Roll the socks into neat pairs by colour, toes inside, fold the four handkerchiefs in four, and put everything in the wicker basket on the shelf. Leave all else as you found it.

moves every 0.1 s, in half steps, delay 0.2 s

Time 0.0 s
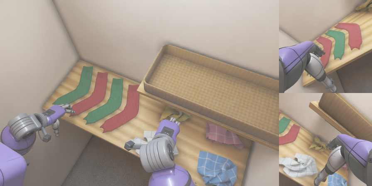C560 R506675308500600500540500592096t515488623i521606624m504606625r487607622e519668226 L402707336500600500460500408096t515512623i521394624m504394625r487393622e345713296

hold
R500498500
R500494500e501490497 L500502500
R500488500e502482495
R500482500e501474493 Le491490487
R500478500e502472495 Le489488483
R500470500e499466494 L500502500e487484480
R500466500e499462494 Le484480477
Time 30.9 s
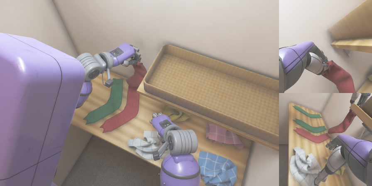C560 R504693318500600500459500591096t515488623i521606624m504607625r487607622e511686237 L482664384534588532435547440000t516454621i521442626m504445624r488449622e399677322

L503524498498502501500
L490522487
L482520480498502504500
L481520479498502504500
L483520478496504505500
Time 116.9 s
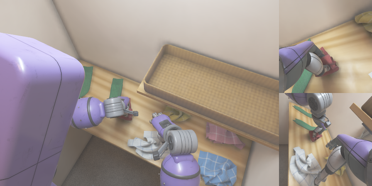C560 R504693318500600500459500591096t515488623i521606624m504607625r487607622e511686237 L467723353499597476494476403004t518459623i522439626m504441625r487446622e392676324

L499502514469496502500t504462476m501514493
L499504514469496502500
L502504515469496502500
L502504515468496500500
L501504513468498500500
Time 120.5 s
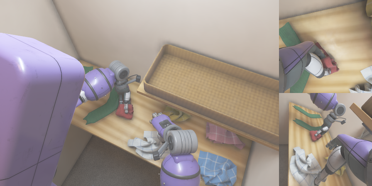C560 R504693318500600500459500591096t515488623i521606624m504607625r487607622e511686237 L467725358501562421500421438017t514470625i521438625m504438625r487438622e410665332

L501496497t500502500i500498500m500495500r500497500
L500496504503500501500t501501500i501497500m500494500r500496500
L501496511m500495500r500498500
L502498515504500500500i500498500
L502498515504500500500t501500500r500498500
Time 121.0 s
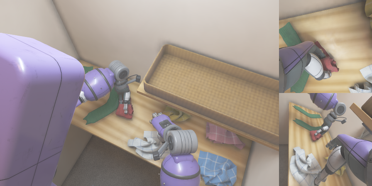C560 R504693318500600500459500591096t515488623i521606624m504607625r487607622e511686237 L467724358501562422501422438029t514475624i521433625m504430625r487432622e410666332

L500498516504500500500i500499500
L502498515504500500500t500501500i500499500
L502498515504500500500
L502496515507500501500t500504500i500497500m500498500r500497500
L500488512519500501500t500503500m500499500
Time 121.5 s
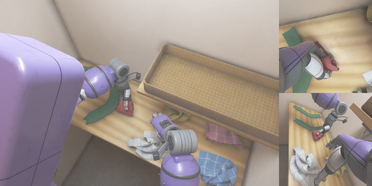C560 R504693318500600500459500591096t515488623i521606624m504607625r487607622e511686237 L468723363501566424500424434032t515476624i521430625m504427625r487430622e411664333

L499480507532500500500t500503500i500497500r500497500
L500476500537500500500t500504500i500497500m500499500r500496500
L500474500537500500500t500503500i500497500e458512499
L501474502537500500500t500505500i500495500m500496500r500495500
L500476500537500500500t500502500i500498500m500498500r500498500
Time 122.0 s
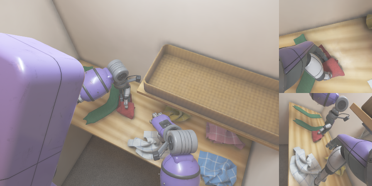C560 R504693318500600500459500591096t515488623i521606624m504607625r487607622e511686237 L468720365500581441501441419039t515480624i521426625m504426625r487425622e405666332

L500482491535502501500t500504500i500497500m500497500r500497500
L496486481534502499500t500502500
L496490477534504499500t500503500i500497500m500497500r500497500
L495492475534504499500
L495492475534504499500t500502500i500498500m500498500r500498500
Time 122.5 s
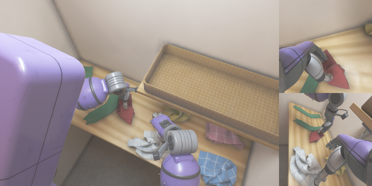C560 R504693318500600500459500591096t515488623i521606624m504607625r487607622e511686237 L467715364500596472499472404048t515485624i521422625m504422625r487421622e395670330

L496492477534504499500t500502500i500498500m500498500r500498500
L496492477534504499500t500502500i500498500m500498500
L496492477534504499500t500502500i500498500m500498500r501498500
L495492475534504499500t500502500i500498500m500498500
L496492477531504501500
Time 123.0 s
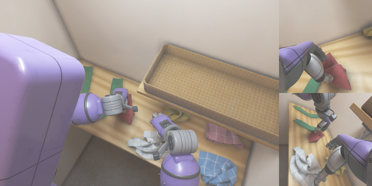C560 R504693318500600500459500591096t515488623i521606624m504607625r487607622e511686237 L466713359501600500496500400053t515487624i521419625m504419625r487418622e390673327

L497496483521502500500
hold
hold
hold
hold
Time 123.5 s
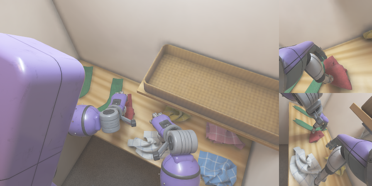C560 R504693318500600500459500591096t515488623i521606624m504607625r487607622e511686237 L466712356501598518494518402056t514489624i521417625m504417625r488417622e388675324

L499510494509508500500t501497500i500501500r500501500e488498502
L498520485517516497500t501492499i500504500m500502500r500503500
L497526479521520497500t500499500i500501500m500500501
L497526479523520496500t501489499i500507500m500504500r500504500
L499528478523520496500t500500501i500502500m500502500
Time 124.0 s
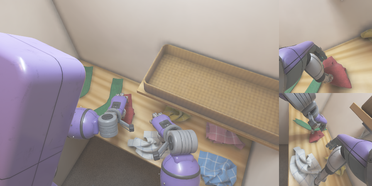C560 R504693318500600500459500591096t515488623i521606624m504607625r487607622e511687237 L466714355504597525487525404051t515484624i521419625m504418625r488419622e386675324

L498528480522518494500t500497500i500502500
L496528484518516495500t499503500m500503500
L497526490514512497500i500501500r499501500
L496528493511510496500m500503500
L496528493513510495500m500502500
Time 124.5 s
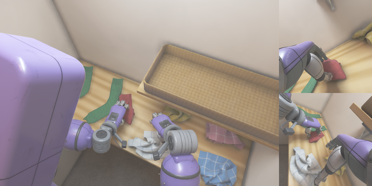C560 R504693318500600500459500591096t515488623i521606624m504607625r487607622e511687237 L465721350513590542473544414045t515482624i521422625m504422625r488422622e378677320

L496528493513510495500t500496500i500502500m500501500r500505500e490500494
L498526492511508496500t500499500i500501500r500501499
L498516497508506498500
L499508498t500500501i500502500m500502500r500500499
L499506503t501496500i500504500r500505500
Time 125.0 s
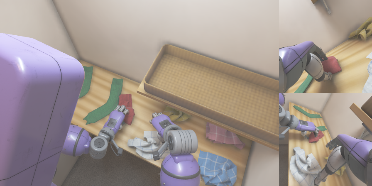C560 R504693318500600500459500591096t515488623i521606624m504607625r487607622e511686237 L465727349519585549469553421040t515479624i521424625m504424625r487424621e376678318

L500508504t501487498i500509499m500505499
L501508506t502475493i499516497m500509498r500506500
Lt503472490i499518495m500511497r500505500
L502500503t502481493m500509498r500505500
L502502503t501493498i500508498m500505500r500506500
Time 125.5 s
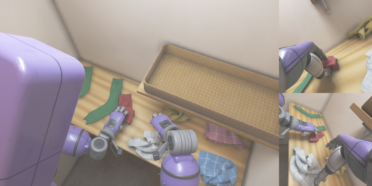C560 R504693318500600500459500591096t515488623i521606624m504607625r487607622e511686237 L465728349519585549469553421010t516459620i520436624m504433623r487431621e376678318

L502502503t500498500i500506499m500502501
L502502503m500502500r500504500
Lt499500500i500505499m500502500r500503500
L500502504t499500501i500504500
L500504504t500491497i500508498m500504499
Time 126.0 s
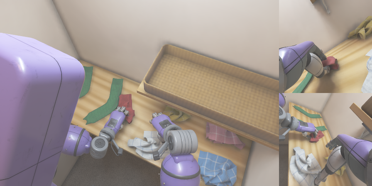C560 R504693318500600500459500591096t515488623i521606624m504607625r487607622e511686237 L465729350519585550469553421010t516461621i520437624m504436624r487438621e377678318

L500504504t502481493i500513496m500506498r500501500
Lt503472486i500519493m501510497r500502500
L501502502t503472486i499520492
L502502503t504469482i499524490m501511496r500502500
Lt504468481i499525489m500512495r500502500
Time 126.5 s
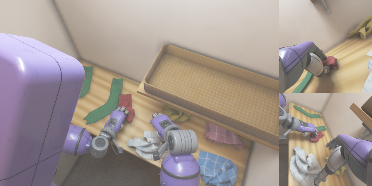C560 R504693318500600500459500591096t515488623i521606624m504607625r487607622e511686237 L465729351519585550469553421006t517459621i521438625m504438624r487440621e377678318

L502502503i499526489r500502500
L501504502t503467480m500512495r500502500
Lt504468481i503527489
L501504502m501512496r500502500
Lt504468480i502528488
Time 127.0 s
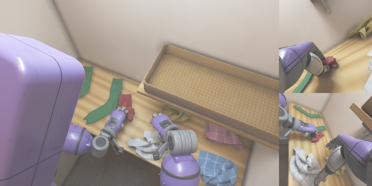C560 R504693318500600500459500591096t515488623i521606624m504607625r487607622e511686237 L466729351519585550469553421004t517457621i517437625m504440624r487443621e377678318

Lt504467480
Li500529488m501513495r500501500
Lm501513494
Lt502466479i498529487r500501500
Li499530487m501513494r500502500
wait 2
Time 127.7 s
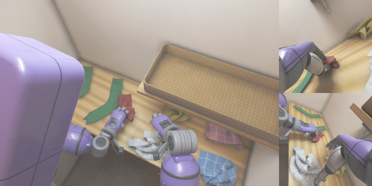C560 R504693318500600500459500591096t515488623i521606624m504607625r487607622e511686237 L466729352519584550469554422003t519457621i520437626m504441625r487446621e377678318

Lt502465479
Lm500514494
Li499530486
Lr500501500
Li499531486
Lt502464478
hold
Lm501514493
hold
Lm501515493r500501500
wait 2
L501496497490498503500
L501490493484498504500
L500484488481498506500
L500482488482496508500i498532485
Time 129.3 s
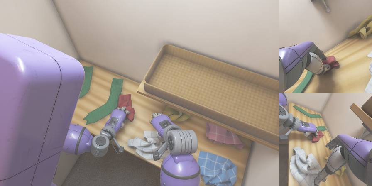C560 R504693318500600500459500591096t515488623i521606624m504607625r487607622e511686237 L466728351518587545469549419002t519457622i521438627m504442625r487448621e377677319

L500482491482496508500
L501482490481496506500t502463477e506490515
L500480491479496507500
L501482490477494508500
L502484492476492507500
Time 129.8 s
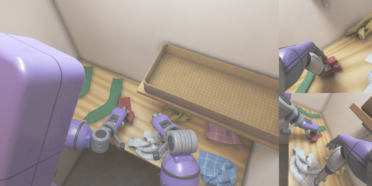C560 R504693318500600500459500591096t515488623i521606624m504607625r487607622e511686237 L466724348512594532469534411002t520458623i522438627m504442625r487448621e378676321

L502482492476492507500
L501482493476492507500
L501484493477492508500r500501500
L501482493476492507500
L501484493478494506500
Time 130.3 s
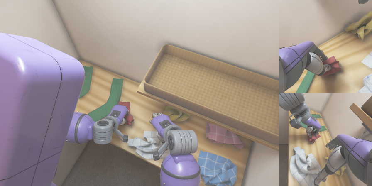C560 R504693318500600500459500591096t515488623i521606624m504607625r487607622e511686237 L466720345503599510474511404003t520458623i522439626m504443625r487449621e382675324

L500490496484496504500
Lt502461476
L500500500
hold
Lm501514493
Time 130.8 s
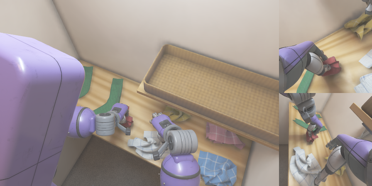C560 R504693318500600500459500591096t515488623i521606624m504607625r487607622e511686237 L466718343500600500476500403003t520459623i522439626m504443625r487449621e384674325

hold
L501500502498500501500
L500502509488496502500e507492512
L501504518475492505500
L502504524469492506500
L504502523469492506500
L504502523469492506500
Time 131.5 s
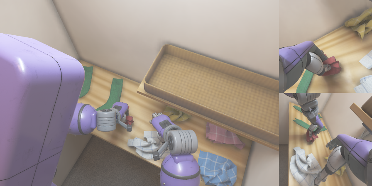C560 R504693318500600500459500591096t515488623i521606624m504607625r487607622e511687237 L466718345498600491479491403003t520459623i522439626m506443625r487449621e385673327

L502504524467492507500
L503506521471494505500
L503506521474494503500
L502508520476494502500
L502508520476494502500
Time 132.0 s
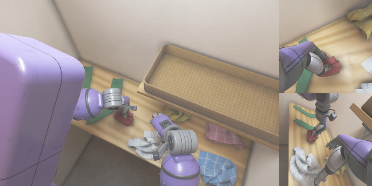C560 R504693318500600500459500591096t515488623i521606624m504607625r487607622e511686237 L466719349495593464486464408003t520459623i522440626m506443625r487449621e391671330

L502510520476496502500
L502510520476496502500
L501510518476496502500
L501510518476494502500
L503512517480496502500
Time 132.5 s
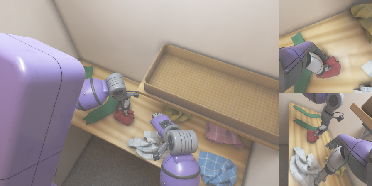C560 R504693318500600500459500591096t515488623i521606624m504607625r487607622e511686237 L467721353495583445491445417003t520460624i522441626m506444625r487449621e397669332

L502512515485498502500i497529486
L501514513488498502500
L501514513488498502500
L501516513487498501500t503459475
L500514512488498500500
